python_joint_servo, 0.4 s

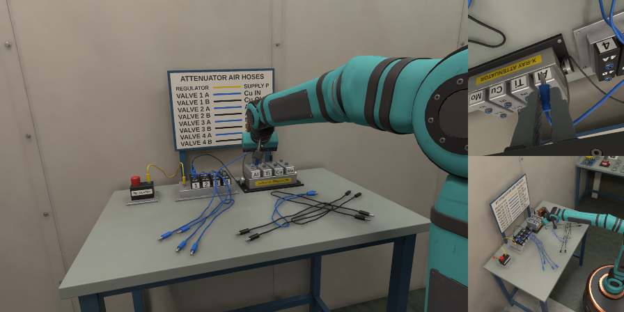R joints -1 -3 101 -11 44 20, 766 -21 145, 62 -13 -78, 22 97 2, 11. Camera -80 308 380, 93 -27 -24, -29 -96 -4
arm.servo_j([-0.014, -0.049, 1.766, -0.200, 0.762, 0.343])
arm.gripper.move(0.011)

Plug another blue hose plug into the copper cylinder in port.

arm.servo_j([0.206, -0.005, 1.815, 0.278, 0.416, -0.335])
arm.gripper.move(0.000)
